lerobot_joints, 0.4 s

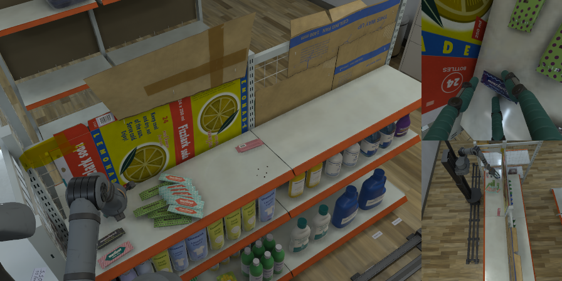R joints -76 105 62 90 98 19 78, 624 -44 26, 57 0 -82, -41 -87 -28, 54. Torso joints 868. Base. Camera -404 23 1227, 65 -33 -69, -52 -85 -7
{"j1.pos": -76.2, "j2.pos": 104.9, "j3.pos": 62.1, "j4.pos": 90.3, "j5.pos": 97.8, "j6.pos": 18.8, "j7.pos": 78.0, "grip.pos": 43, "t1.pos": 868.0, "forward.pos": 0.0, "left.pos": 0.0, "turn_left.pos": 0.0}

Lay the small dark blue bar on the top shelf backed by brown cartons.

{"j1.pos": -76.7, "j2.pos": 105.1, "j3.pos": 62.6, "j4.pos": 89.8, "j5.pos": 98.3, "j6.pos": 18.6, "j7.pos": 77.8, "grip.pos": 27, "t1.pos": 867.8, "forward.pos": 0.0, "left.pos": 0.0, "turn_left.pos": 0.0}
